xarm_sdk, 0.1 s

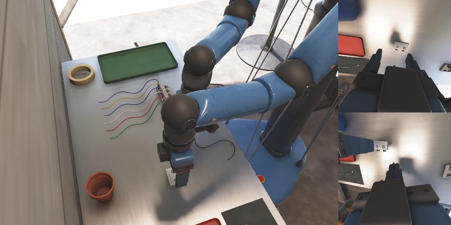R 548 152 87, 26 25 -93, 8 -97 -23, 4. L 621 247 93, 2 0 -100, -14 -99 -1, 69. Camera 778 559 729, -26 -59 -76, -91 41 0
right.set_servo_cartesian([548.2, 151.5, 86.6, -165.9, -15.5, 0.8])
right.set_gripper_position(34)
left.set_servo_cartesian([620.5, 247.3, 93.0, -179.6, -0.9, -8.3])
left.set_gripper_position(620)

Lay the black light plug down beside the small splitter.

right.set_servo_cartesian([551.4, 173.3, 71.5, -171.7, -14.3, 5.3])
right.set_gripper_position(1)
left.set_servo_cartesian([623.1, 292.2, 116.6, -179.3, -1.5, -7.8])
left.set_gripper_position(739)
